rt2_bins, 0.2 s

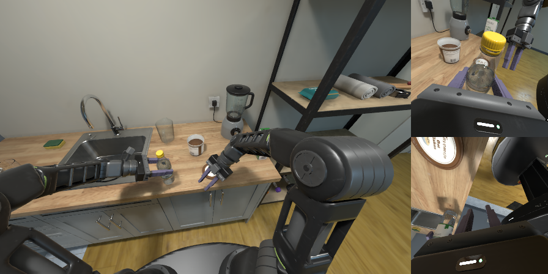R 392 -54 108, -13 58 -81, -82 -52 -24, 35. L 480 109 158, 28 -85 -46, -95 -31 0, 61. Camera 56 -12 698, 74 -11 -66, -14 -99 0

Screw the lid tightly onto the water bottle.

0 128 110 111 161 107 123 174 164 135 130 128 129 154 138
